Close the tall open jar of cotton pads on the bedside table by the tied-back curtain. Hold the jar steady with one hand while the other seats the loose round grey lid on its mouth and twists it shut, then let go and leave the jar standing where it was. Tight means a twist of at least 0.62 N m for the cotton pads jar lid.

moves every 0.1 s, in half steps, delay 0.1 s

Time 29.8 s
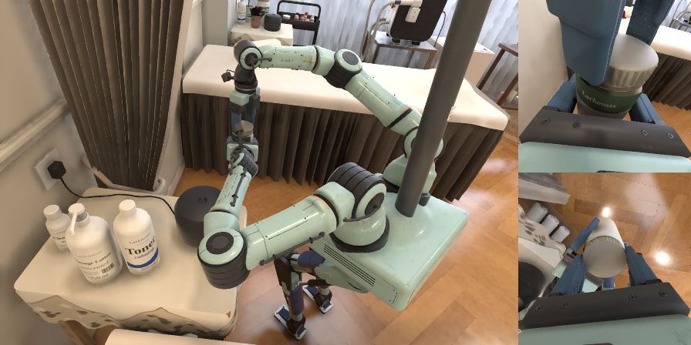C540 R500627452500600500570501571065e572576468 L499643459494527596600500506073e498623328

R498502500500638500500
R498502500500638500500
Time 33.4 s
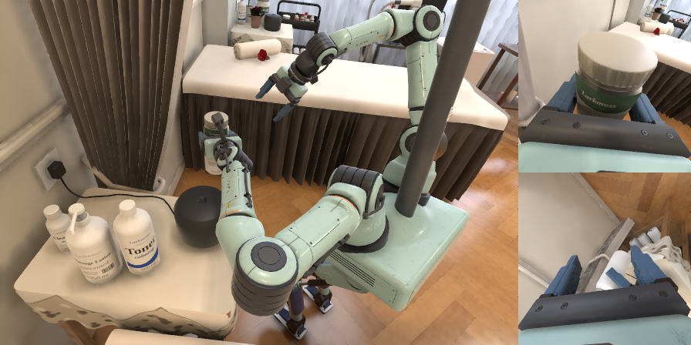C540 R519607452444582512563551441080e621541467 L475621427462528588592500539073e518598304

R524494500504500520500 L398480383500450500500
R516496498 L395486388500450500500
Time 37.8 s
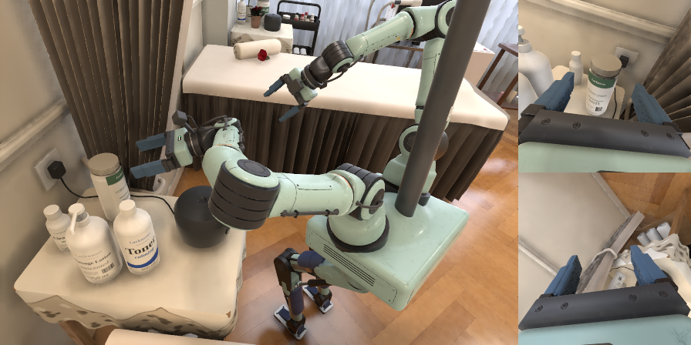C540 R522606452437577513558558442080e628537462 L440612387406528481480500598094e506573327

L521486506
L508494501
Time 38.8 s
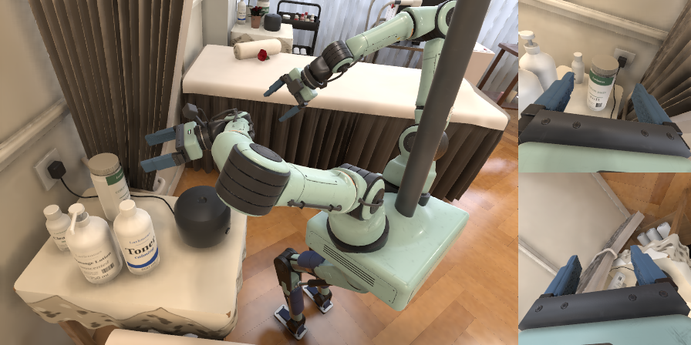C540 R522606452437577514558558442080e628537462 L443610388406528480480500598094e507571328

hold
hold
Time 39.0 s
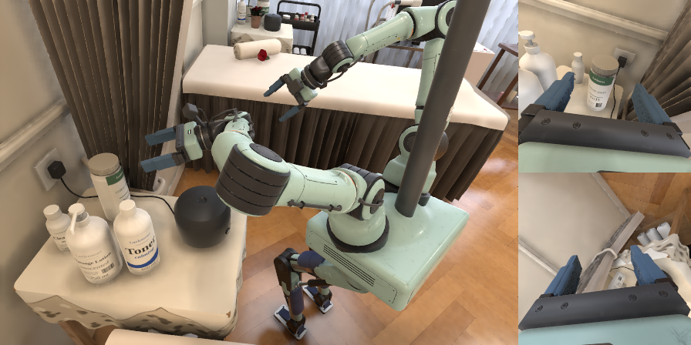C540 R522606452437577514558558442080e628537462 L443610388406528480480500598094e507571328

done
